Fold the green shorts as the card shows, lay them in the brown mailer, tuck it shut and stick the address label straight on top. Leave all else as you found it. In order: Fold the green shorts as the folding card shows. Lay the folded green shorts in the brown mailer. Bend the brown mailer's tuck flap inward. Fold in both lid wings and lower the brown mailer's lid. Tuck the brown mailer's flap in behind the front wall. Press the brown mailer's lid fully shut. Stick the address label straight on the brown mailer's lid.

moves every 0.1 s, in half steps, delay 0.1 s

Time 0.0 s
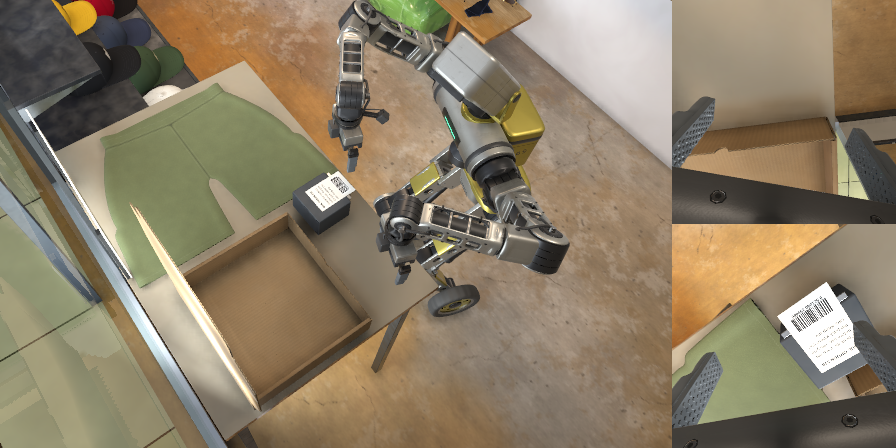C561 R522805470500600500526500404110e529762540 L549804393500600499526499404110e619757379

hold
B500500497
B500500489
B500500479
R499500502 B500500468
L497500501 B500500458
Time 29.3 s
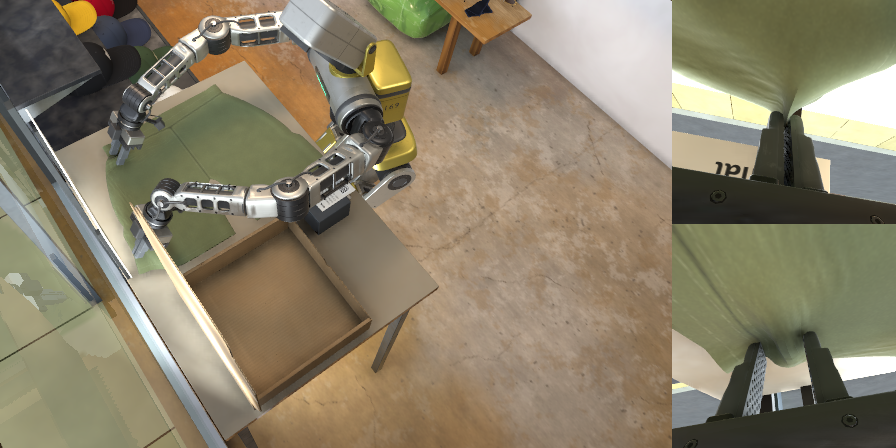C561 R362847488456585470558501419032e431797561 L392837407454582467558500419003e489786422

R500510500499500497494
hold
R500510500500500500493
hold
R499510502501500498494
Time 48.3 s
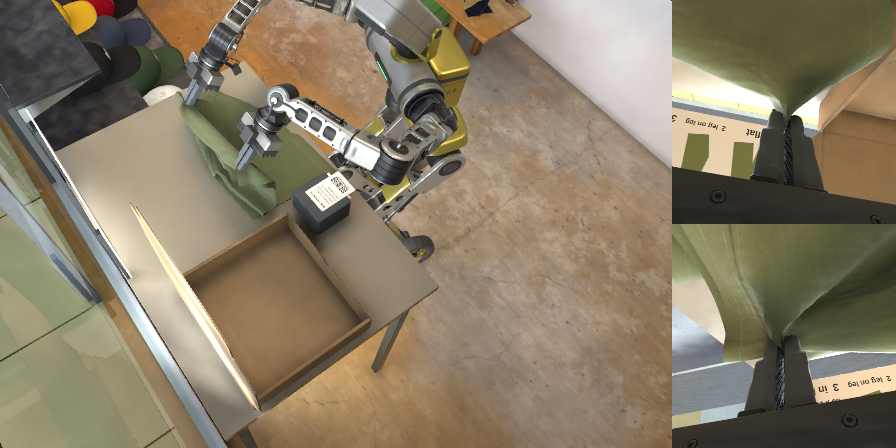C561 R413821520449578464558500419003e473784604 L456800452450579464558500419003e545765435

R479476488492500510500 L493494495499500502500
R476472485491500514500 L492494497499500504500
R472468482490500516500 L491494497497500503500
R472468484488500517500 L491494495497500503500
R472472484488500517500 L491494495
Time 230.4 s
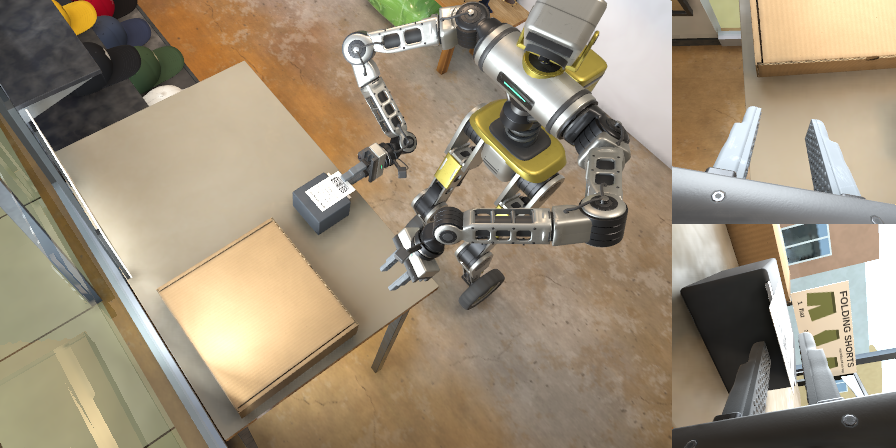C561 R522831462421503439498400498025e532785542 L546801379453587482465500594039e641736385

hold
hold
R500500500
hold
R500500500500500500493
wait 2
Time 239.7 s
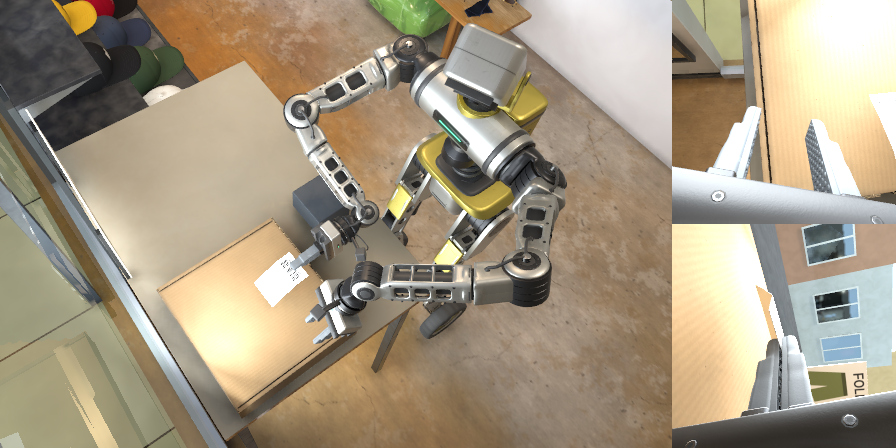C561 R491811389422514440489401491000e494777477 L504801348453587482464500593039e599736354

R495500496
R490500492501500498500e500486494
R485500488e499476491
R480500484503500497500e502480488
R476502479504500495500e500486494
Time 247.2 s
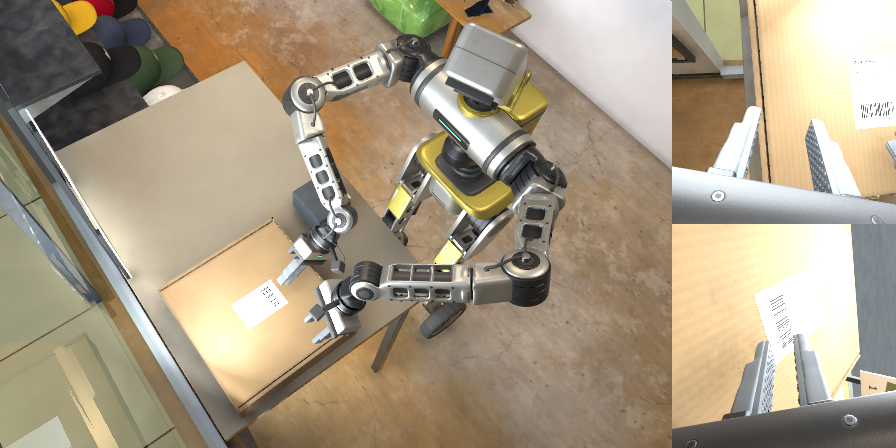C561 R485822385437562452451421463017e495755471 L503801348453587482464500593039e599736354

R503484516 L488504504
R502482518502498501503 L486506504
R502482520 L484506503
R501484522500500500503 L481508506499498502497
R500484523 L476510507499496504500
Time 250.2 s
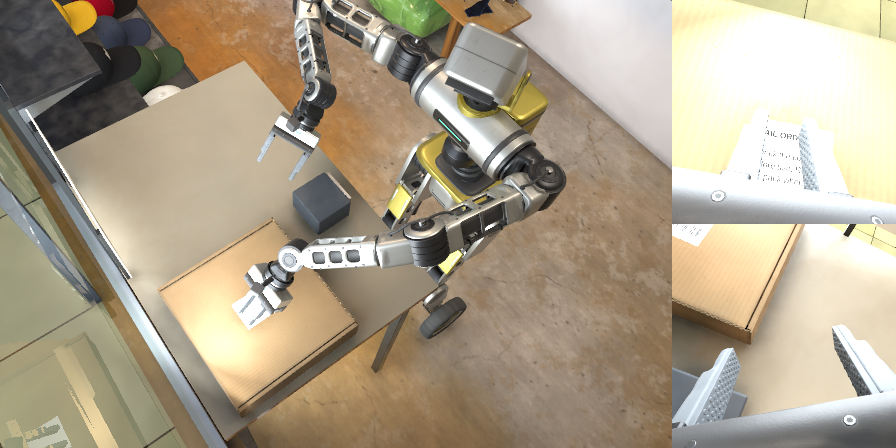C561 R478798451452571448413467536078e498754551 L463826364446573459440500580027e560760383

R496498511 L498504499
hold
hold
hold
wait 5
L502502501
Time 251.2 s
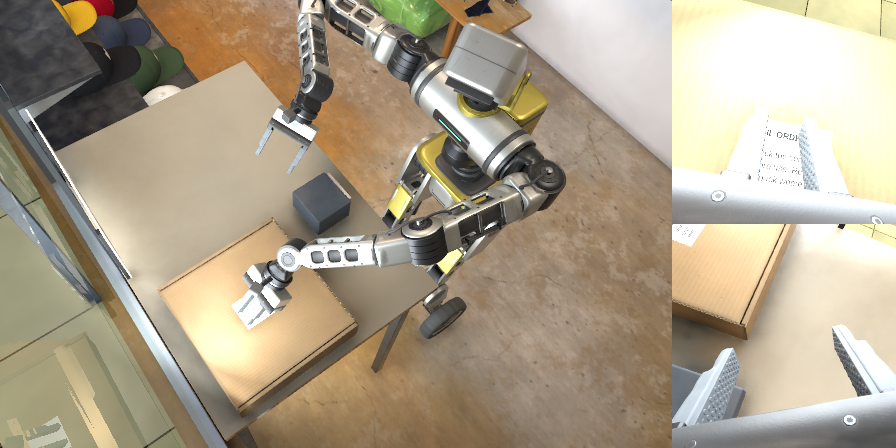C561 R477797454452571448413470539078e501755555 L463827364446573459439500580027e560761384

L502508501
L500510500
L500510500
hold
L500504500
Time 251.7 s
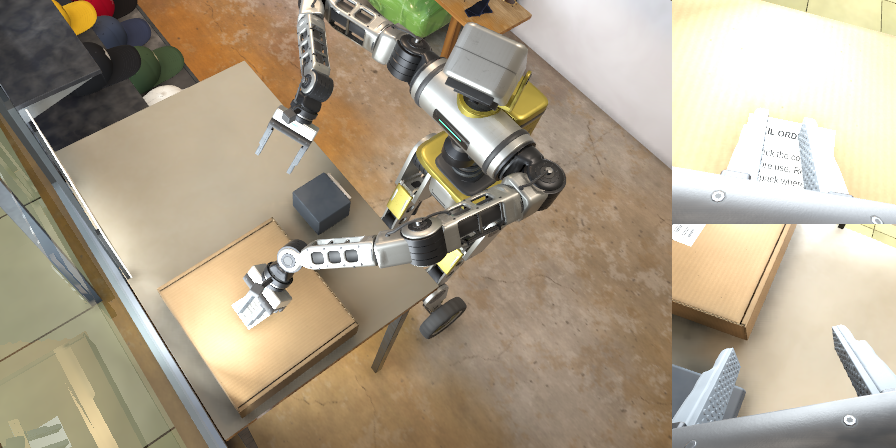C561 R477797454452571448413470539078e501755555 L463828364446573459439500579027e560762384

L500506500
L500508500
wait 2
L501510503
L505510504
L508510507
R500500500 L513510511501500498500
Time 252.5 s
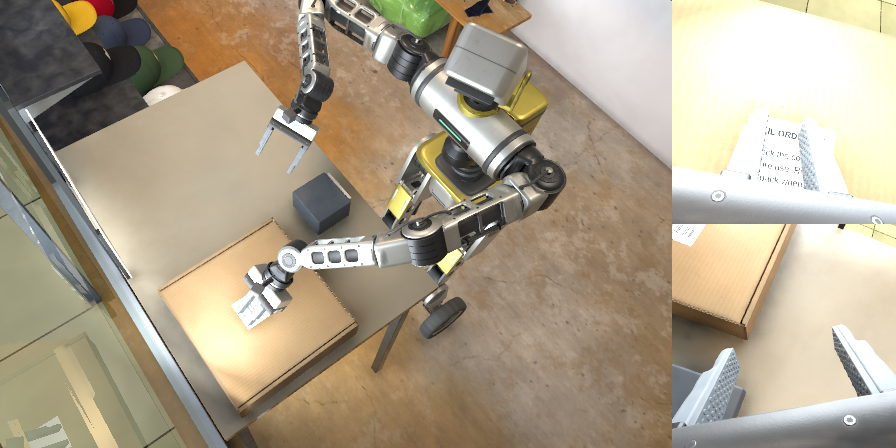C561 R477797454452571448413470539078e501755555 L463828364445573458439500580027e560761384

L516510514
L518508515
L516508514
L515510512
L512510508
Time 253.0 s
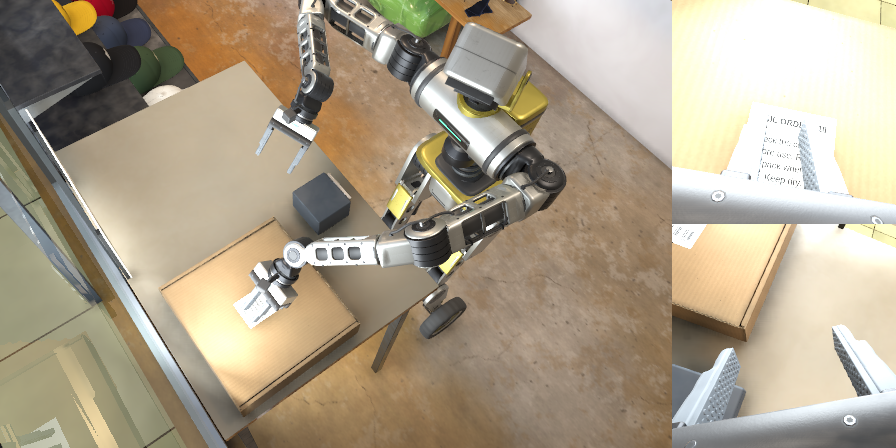C561 R477797454452571448413470539078e501755555 L466829366445572458439500579027e561758382

hold
hold
hold
L505510504
L508510507
L511508510
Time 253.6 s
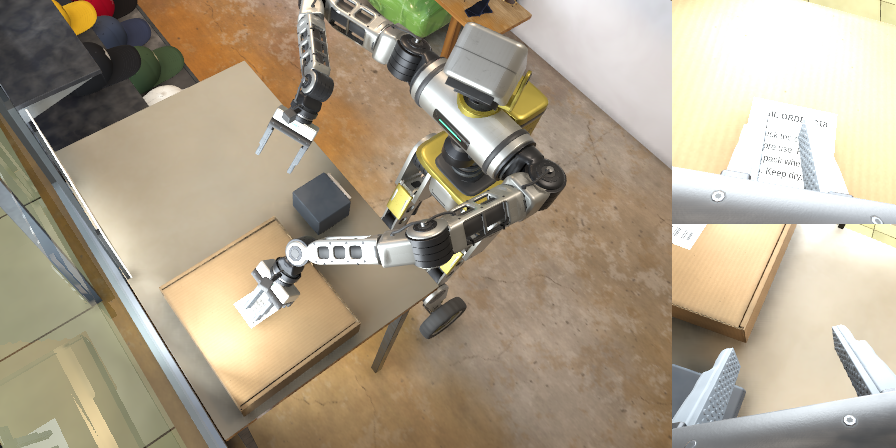C561 R477797454452571448413470539078e501755555 L467829367445572458439500580027e561757381

L515508512
L518508515
L522508516
L523508519
L523508519
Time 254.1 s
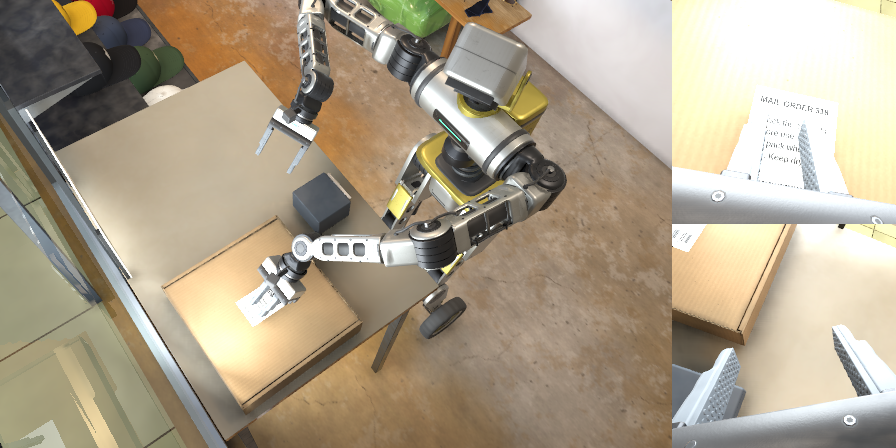C561 R477797454452571448413470539078e501755555 L471829370445572458439500580027e563755379

L525508519
L525508519
L525508519
L523508519
L523508519
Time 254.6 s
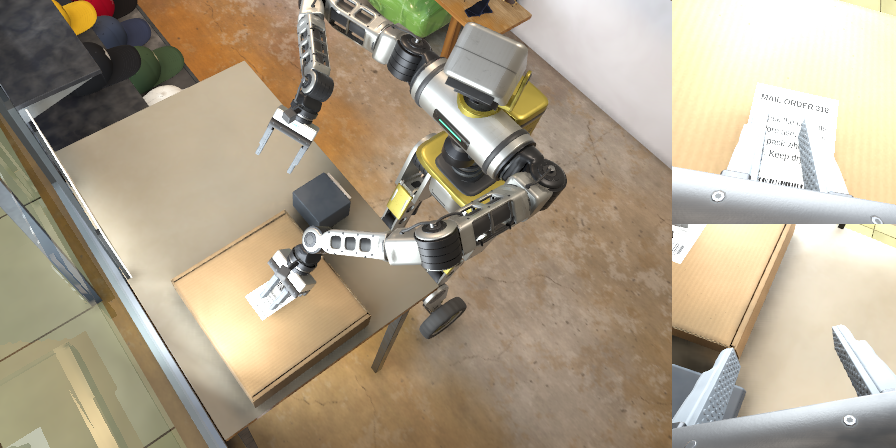C561 R477797454452571448413470539078e501755555 L477829375445572458439500580027e564751377

L525508519
L525508519
L523508519
L522506516
L520506516
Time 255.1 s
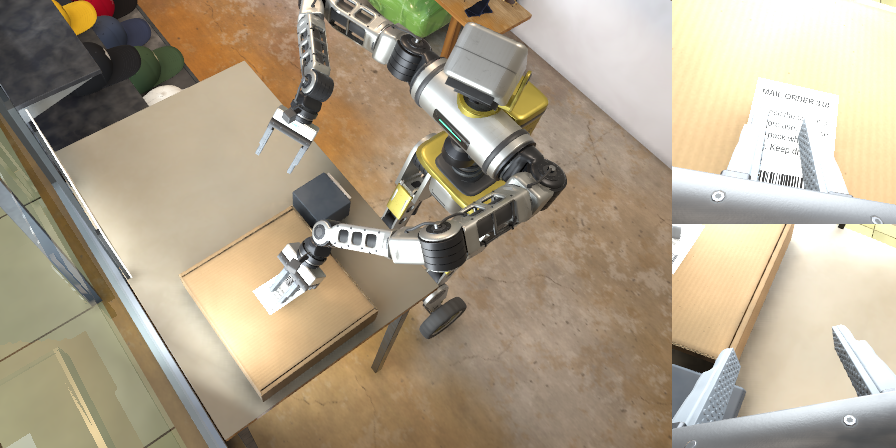C561 R477797454452571448413470539078e501755555 L482829379445572458439500580027e566749375

L517508512
L512508508
L508508507
hold
hold
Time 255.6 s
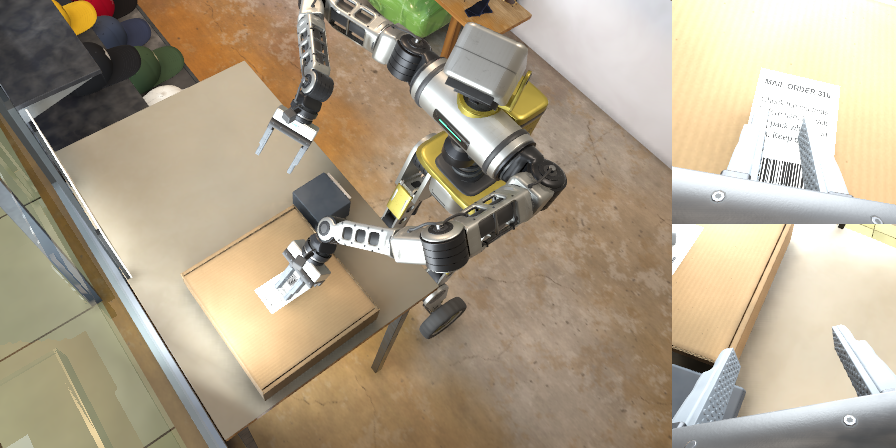C561 R477797454452571448413470539078e501755555 L485829381445572458439500579027e567748375

hold
L501496503501500498500
L504492506e507500492
L507488511e508506488
L507492517e505506493
L505496521
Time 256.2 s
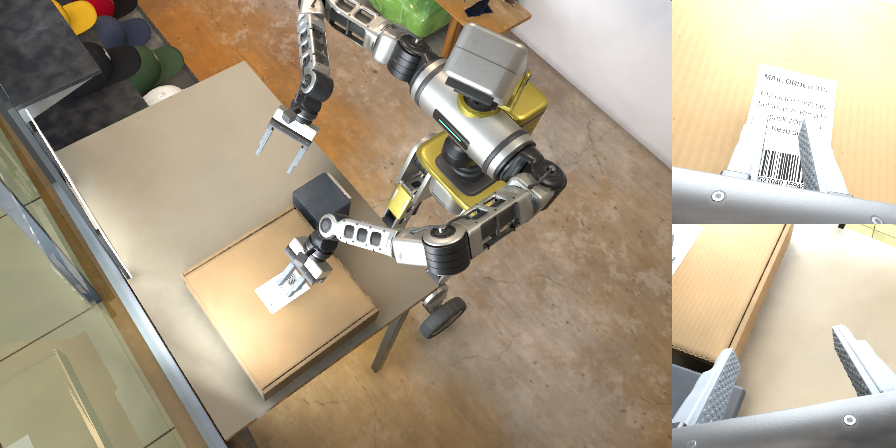C561 R477797454453571448413470539078e501755555 L486827383446573458439500579027e568749373

L505504523
L503510516
L502512505
L500512500
L500510500
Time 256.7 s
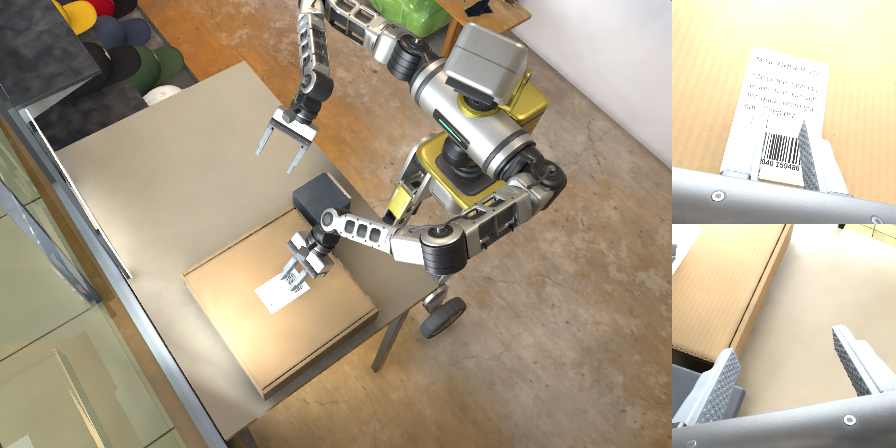C561 R477797454452571448413470539078e501755555 L487829386446573458439500579027e567750374

L500508500
hold
L500502500
L500494500
L505490504
L512488508
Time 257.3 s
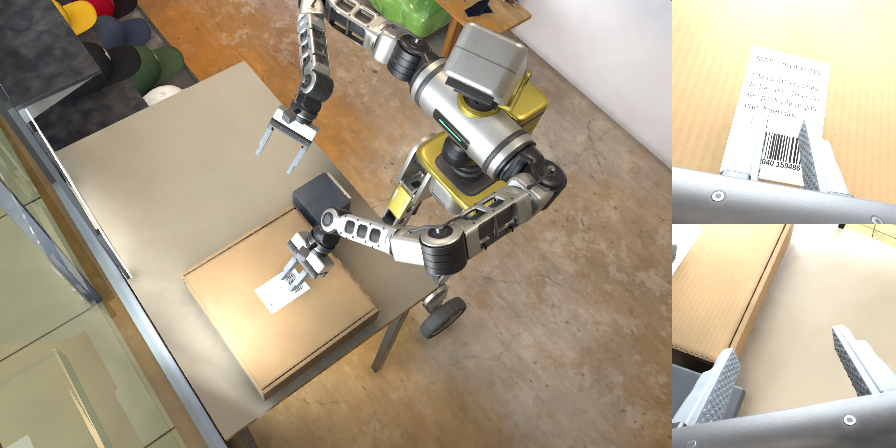C561 R477797454453571448413470539078e501755555 L487829386446573458439500579027e567750374

L515496512
L515502512
L510510508
L503514503
L500512500
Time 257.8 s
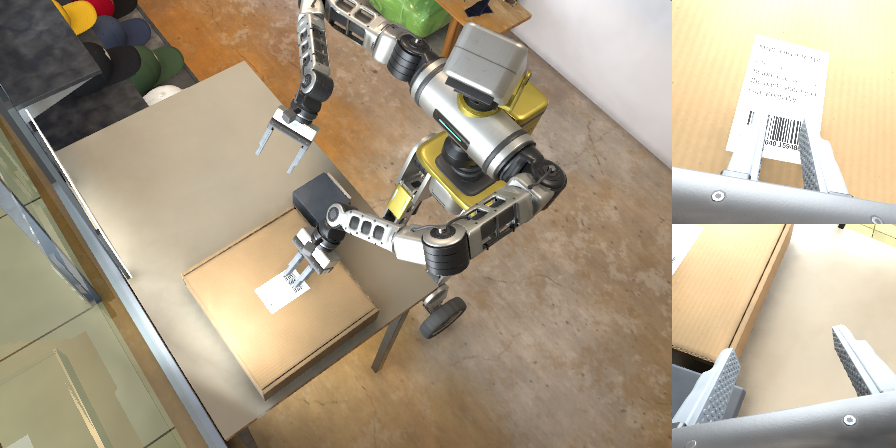C561 R477797454452571448413470539078e501755555 L490828389446573458439500579027e567749373

L500508500
hold
hold
L500500500
L502494501
L505488504
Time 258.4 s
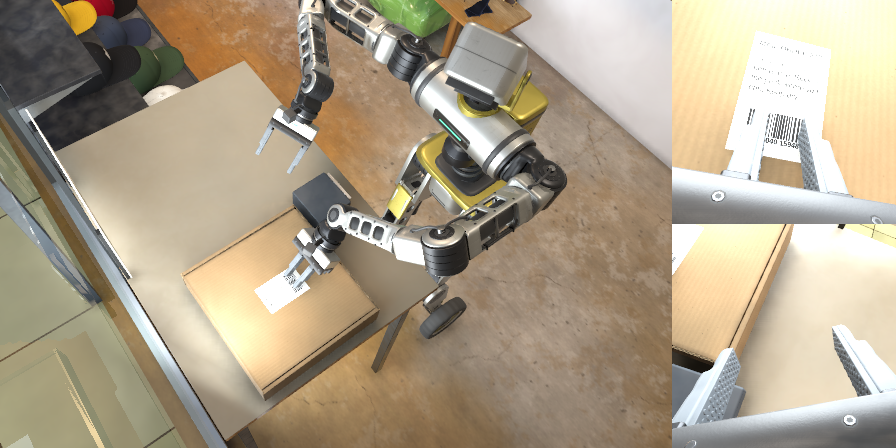C561 R477797454452571448413470539078e501755555 L490829389445573458439500579027e567750374

L510488508
L515496512e502488501
L515504512
L510510508
L504514501
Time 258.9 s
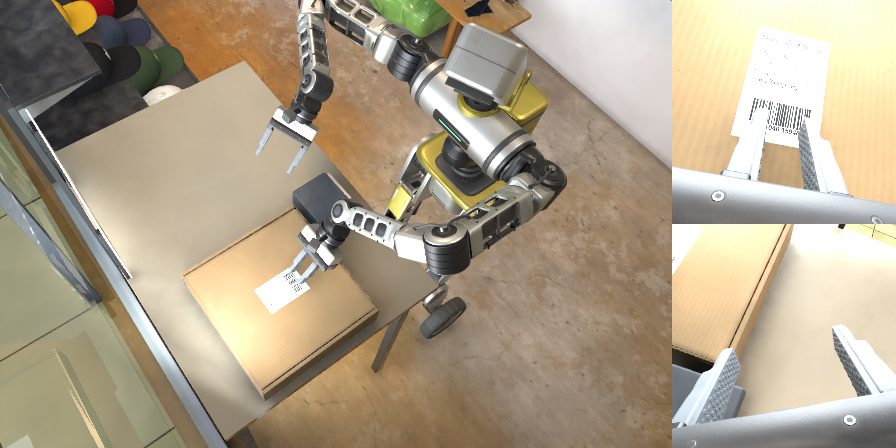C561 R477797454453571448413470539078e501755555 L493828391446573458439500579027e568748373

L500512500
L498508499
hold
hold
hold
hold
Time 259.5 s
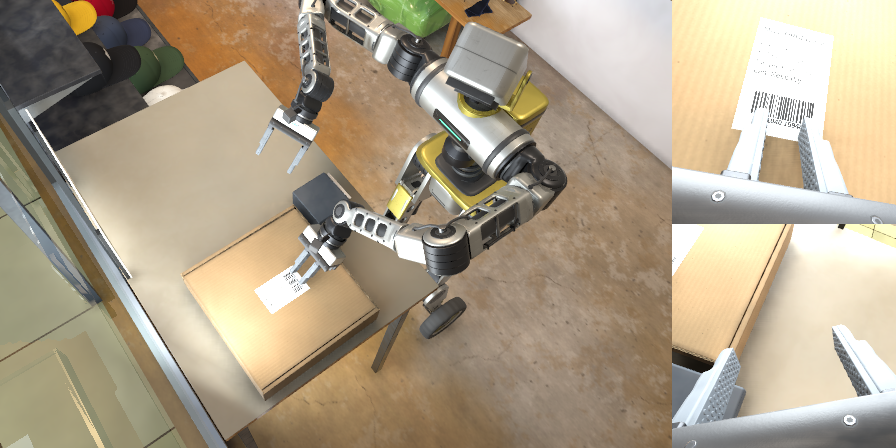C561 R478797454452571448413470539078e501755555 L494829391445573458439500579027e567749373

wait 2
L496506499
L493506495
L490506492
L489506490
L487506489
L485506488
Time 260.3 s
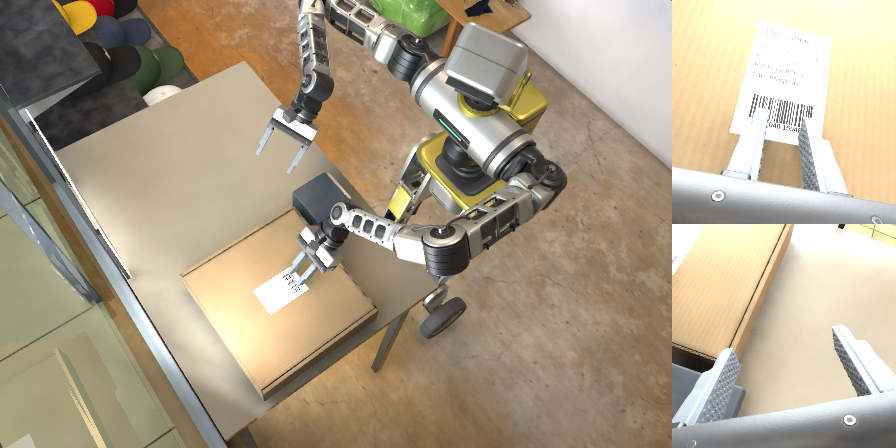C561 R478797454452571448413470539078e501755555 L492829390445573459439500580027e567750373

L486506486
L486508486
L486508486
L487508489
L486508486
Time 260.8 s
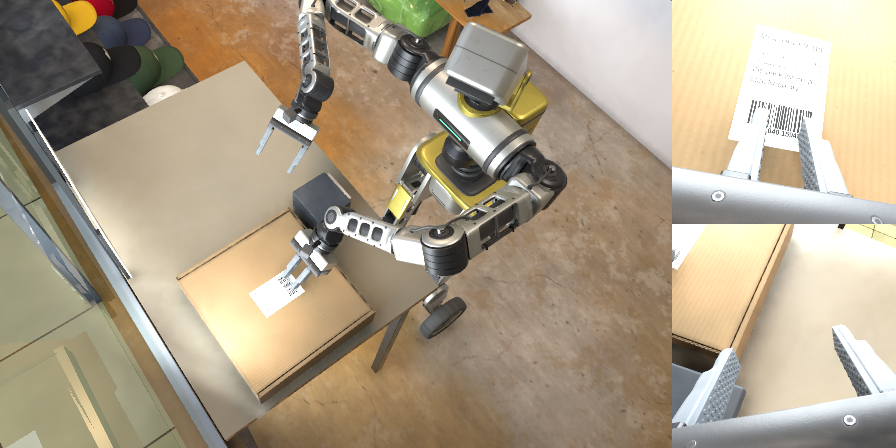C561 R478797454452571448413470539078e501755555 L488829388445573458439500580027e567751374

L488508487
L488506487
L491506490
L492506493
L494506494
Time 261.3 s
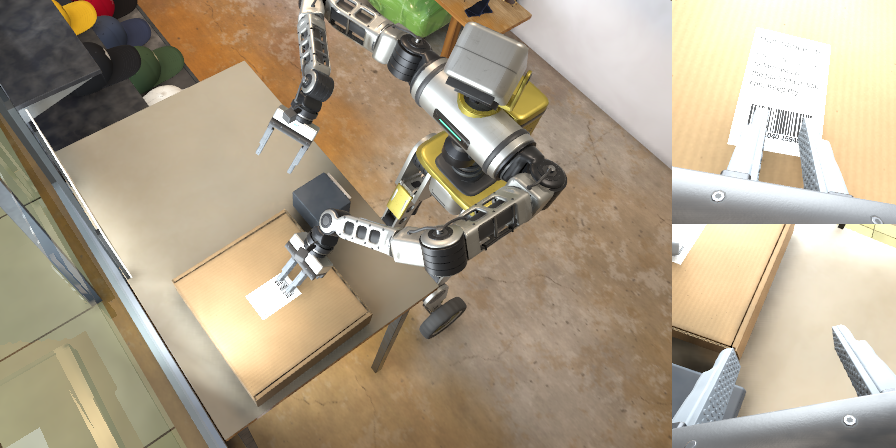C561 R478797454452571448413470539078e501755555 L486829386445573459439500579027e567751374

hold
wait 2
L499502497
hold
L499496497
L499490497
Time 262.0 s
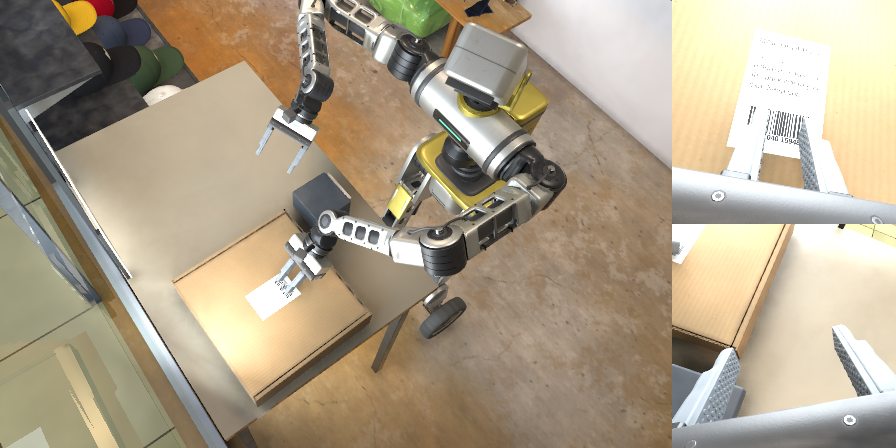C561 R477797454452571448413470539078e501755555 L485829385446573459439500579027e566752374

L500482500
L503480503
L505478504
L505478504
L505476504
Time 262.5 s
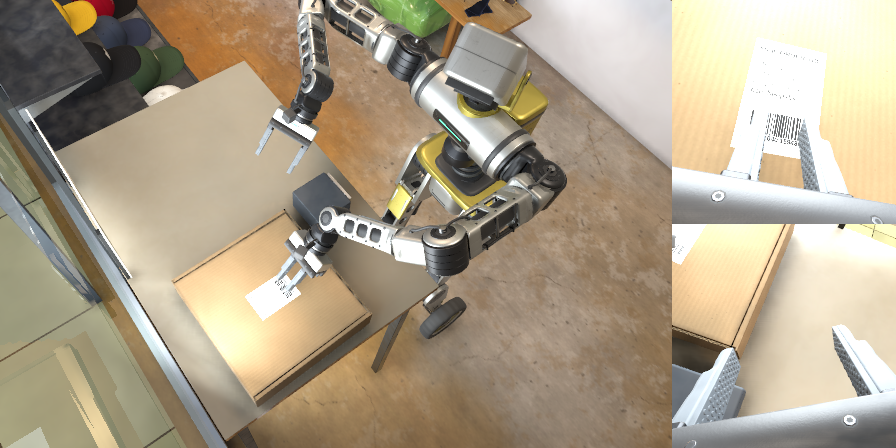C561 R477797454452571448413470539078e501755555 L486825385446573458439500579027e567749373

L507476505500500500507
L511478504501502498500
L516476502501504498507
L524476498500506500500
L531476496500506500507
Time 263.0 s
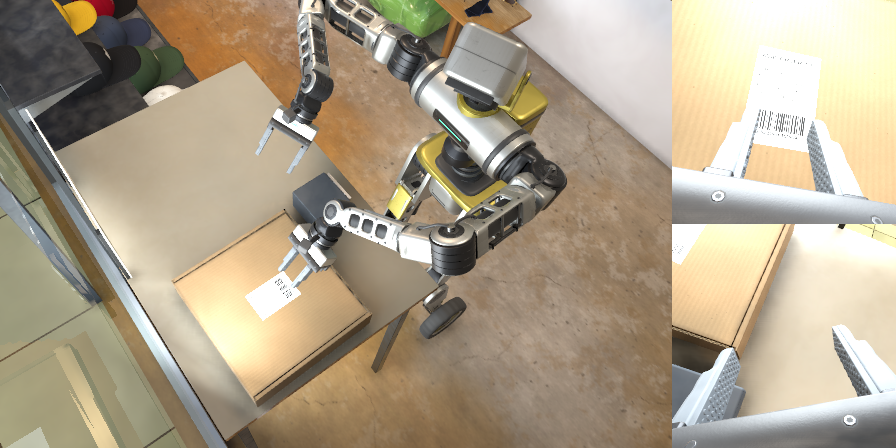C561 R477797454453571448413470539078e501755555 L489818386446573459440500580041e570744371

L537476492500506500500e533470478
L544474490500508500506e538468475
L551476488501508498500e547472470
L556476486501508498507e554474468
L561476483501508498500e563476465
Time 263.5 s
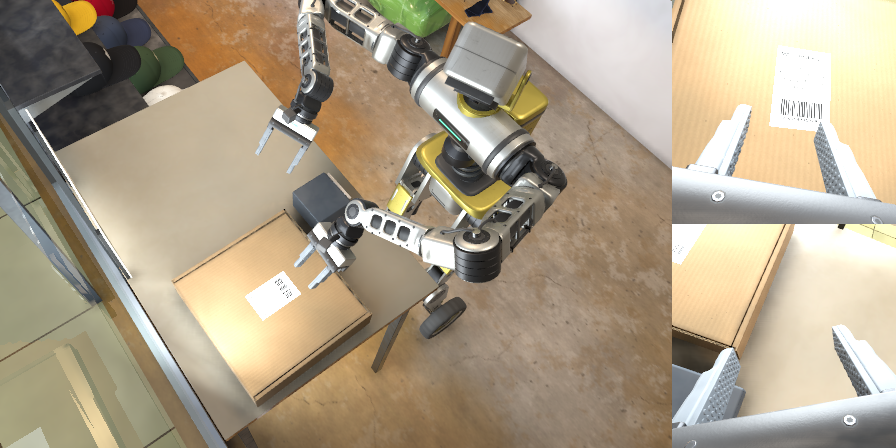C561 R477797454452571448413470539078e501755555 L500811384443573463446500584054e580737364

L565474483501510498507e569476467
L572474481501510498500e577478468
L576474478500510500506e587482469
L578476477500508500500e595490470
L579476479501508498504e603512466
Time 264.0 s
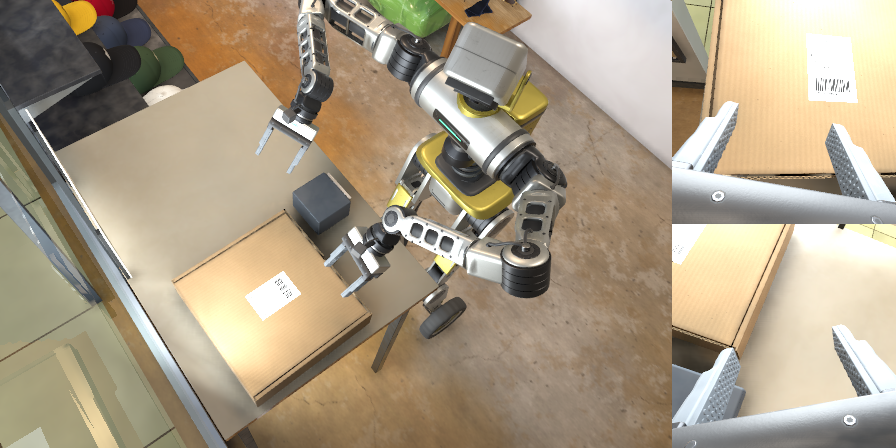C561 R477797454453571448413470539078e501755555 L518804379440574469454500589074e600731355

L572478481501506498500e599520471
L559482483501506498500e584522483
L543488487e563518490
L529492491
L515496495500500500500
